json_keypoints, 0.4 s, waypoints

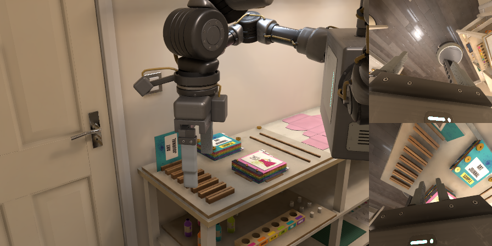R 549 -284 1003, -1 0 -100, 18 -98 0, 28. L 383 501 1247, 0 0 -100, 0 -100 0, 110. Base. Camera 258 1029 1521, 25 -90 -35, -97 -25 -4
{"right": {"points": [549.9, -284.0, 1122.5, 544.7, -260.4, 1002.6, 553.5, -307.3, 1002.5]}, "left": {"points": [383.3, 501.3, 1367.2, 383.3, 436.3, 1247.2, 383.3, 566.3, 1247.2]}, "base": [0.0, 0.0, 0.000]}

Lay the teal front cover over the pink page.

{"right": {"points": [655.4, -286.2, 1125.9, 640.9, -267.4, 1005.9, 670.1, -305.1, 1005.9]}, "left": {"points": [383.7, 501.3, 1367.1, 383.6, 436.3, 1247.0, 383.7, 566.3, 1247.1]}, "base": [-0.3, 0.0, 0.000]}
